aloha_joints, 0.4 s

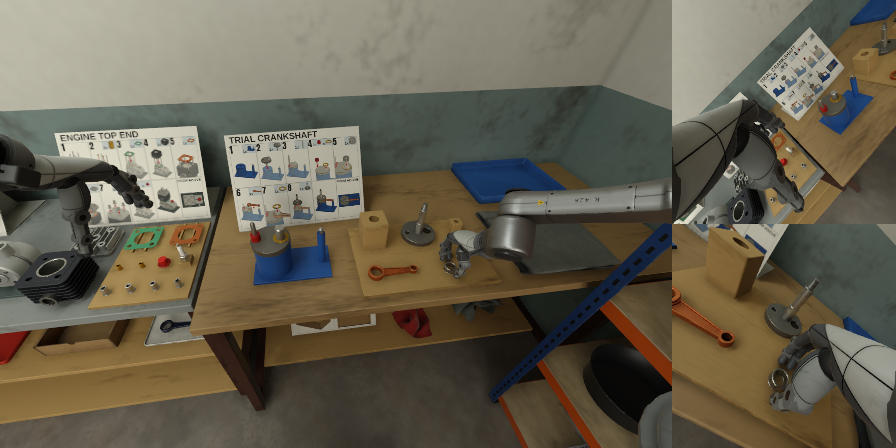R joints 67 84 -95 101 -131 30 -114, 575 -427 30, 0 1 -100, 100 -6 0, 46, tips 13 20 134, 26 82 135, 7 81 135, -11 43 72. L joints 54 83 -36 137 74 -73 50, 549 270 325, 0 0 -100, -94 34 0, 104, tips 9 10 133, 25 -112 135, 6 -113 135, -11 -113 131. Torso joints 707. Base. Camera 137 -17 633, 73 -14 -66, -19 -98 0
[0.946, 1.448, -0.637, 2.394, 1.290, -1.275, 0.877, 1.00, 0.009, 0.010, 0.133, 0.025, -0.112, 0.135, 0.006, -0.113, 0.135, -0.011, -0.113, 0.131, 1.161, 1.458, -1.663, 1.769, -2.292, 0.529, -1.986, 0.44, 0.013, 0.020, 0.134, 0.026, 0.082, 0.135, 0.007, 0.081, 0.135, -0.011, 0.043, 0.072, 0.707, 0.000, 0.000, 0.000]

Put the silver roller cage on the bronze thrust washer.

[0.946, 1.447, -0.637, 2.394, 1.290, -1.276, 0.877, 1.00, 0.009, 0.010, 0.133, 0.025, -0.112, 0.135, 0.006, -0.113, 0.135, -0.011, -0.113, 0.131, 1.160, 1.458, -1.663, 1.770, -2.294, 0.530, -1.984, 0.35, 0.014, 0.025, 0.134, 0.026, 0.077, 0.135, 0.007, 0.078, 0.135, -0.011, 0.043, 0.072, 0.707, 0.000, 0.000, 0.000]
